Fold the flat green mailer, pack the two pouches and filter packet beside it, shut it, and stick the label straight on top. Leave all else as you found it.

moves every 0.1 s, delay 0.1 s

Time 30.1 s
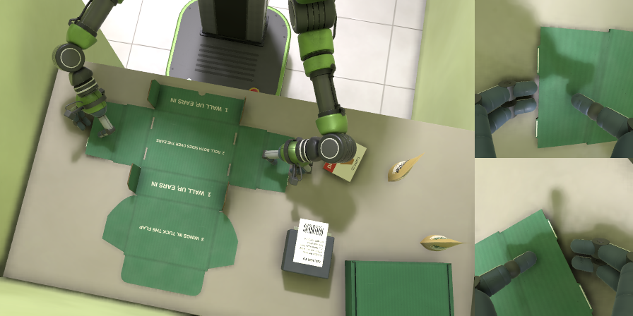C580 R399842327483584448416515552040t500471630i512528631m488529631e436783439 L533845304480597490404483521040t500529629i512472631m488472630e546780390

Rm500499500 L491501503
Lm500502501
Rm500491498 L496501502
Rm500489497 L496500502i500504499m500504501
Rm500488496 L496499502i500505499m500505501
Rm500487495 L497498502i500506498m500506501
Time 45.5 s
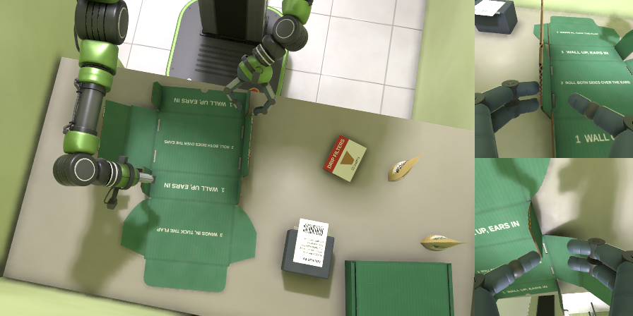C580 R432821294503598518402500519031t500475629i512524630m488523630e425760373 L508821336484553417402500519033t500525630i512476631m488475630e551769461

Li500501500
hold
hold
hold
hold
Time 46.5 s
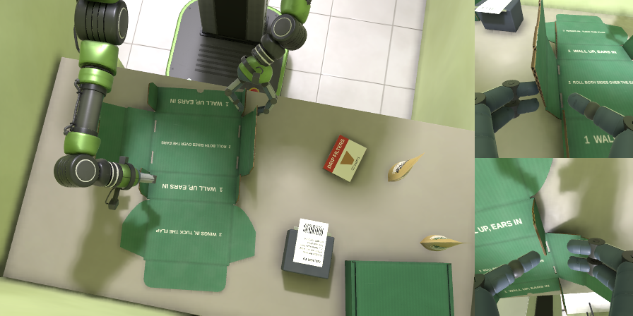C580 R433821293502598517401500514031t500475629i512524630m488523630e426758371 L511822336495557418400504508032t500525630i512476631m488475630e556769460

R509499495499492500500 L527502501506482491500
L525502505506486492500
L520501513506491494500
L513500519
L502498521502500500500
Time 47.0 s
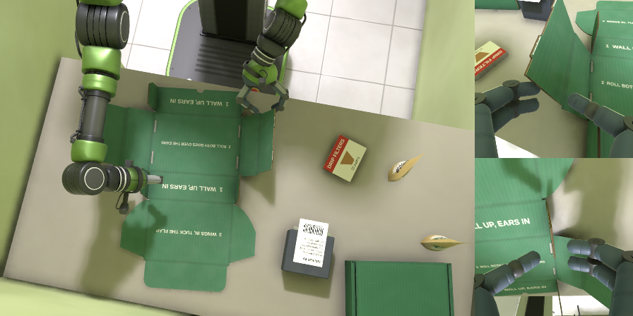C580 R436821291501599517400500506031t500475629i512524630m488523630e427756368 L522823338518563424402515488032t500525630i512476631m488475630e561768461

L490497519499504503500
L478496515495508506500
L468496510492511509500
L462496507490513510500
L462496506489512510500
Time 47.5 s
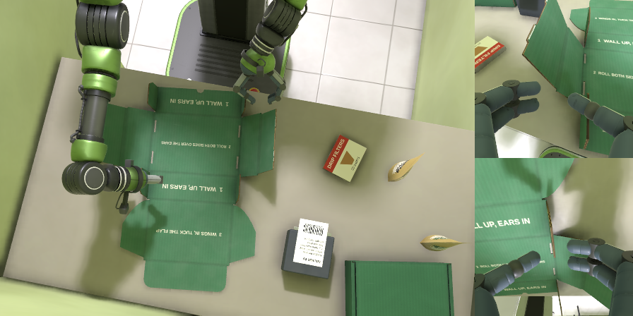C580 R436821291501599517400500506031t500475629i512524630m488523630e427756368 L515822344508560421400508496032t500525630i512476631m488475630e569765461

L472496504492509508500
hold
L494499502498502502500
hold
hold
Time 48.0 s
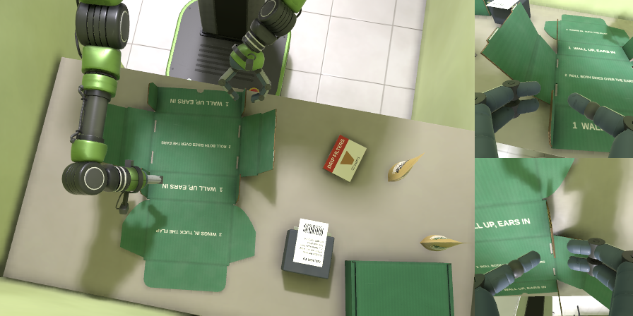C580 R436821291501599517400500506031t500475629i512524630m488523630e427756368 L506821344495553415400500505032t500525630i512476631m488475630e572765459

L499499501
hold
hold
hold
hold
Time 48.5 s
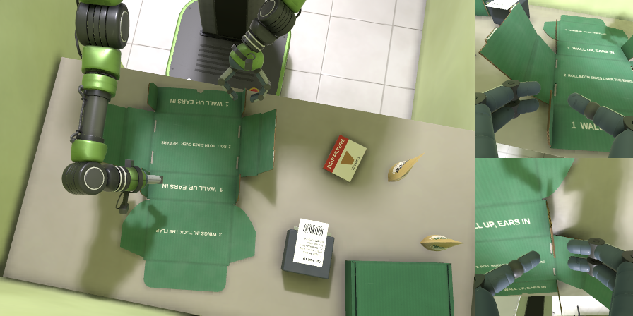C580 R436821291501599517400500506031t500475629i512524630m488523630e427756368 L506821344495553415400500505032t500525630i512476631m488475630e573765458

hold
hold
R500499502
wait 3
R500509501 L500509501
R500518501 L501519500
R501526501 L501527499
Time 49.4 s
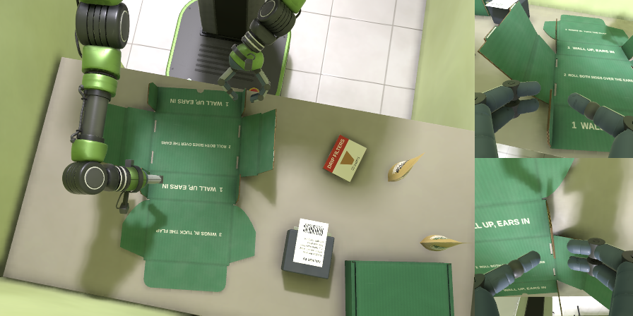C580 R436824292501599517400500506031t500475629i512524630m488523630e427755368 L506823344495553415400500505032t500525630i512476631m488475630e572766458

R501527501 L501528499
R501520501 L500520499
R500511501500500500500
R500503501 L500504501
Rt500504500i500496500m500496500 Lt500496500i500504500m500504500
